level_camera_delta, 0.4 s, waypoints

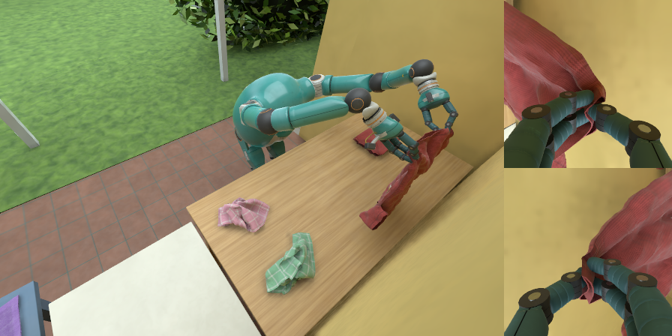R 491 504 486, 75 48 -46, -8 76 64, 0, tips 0 -4 146, 12 7 148, -12 4 147. L 672 521 626, 20 46 -86, 59 -76 -27, 0, tips 0 5 145, 12 -2 146, -12 -3 148. Base. Camera 1763, 2 76 65, 100 -2 0

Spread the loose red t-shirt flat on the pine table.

R502507490494498503500t500533476i500472484m500475485 L508492488504503492500t500469478i500524486m500528483
